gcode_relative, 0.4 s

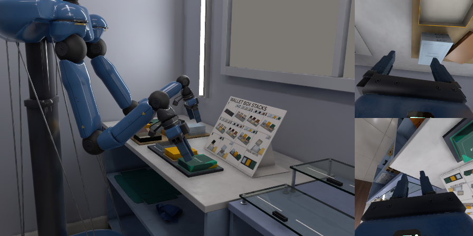R 514 -359 129, 47 -10 -88, 21 98 1, 32. L 601 348 110, 32 6 -95, -29 96 -3, 94. Base. Camera 430 -1487 513, 4 98 -21, 100 -4 1

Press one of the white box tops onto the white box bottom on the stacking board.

T2 G91 G1 X-1.3 Y53.4 Z-14.1 A1.1 B1.3 C6.2 S94.0
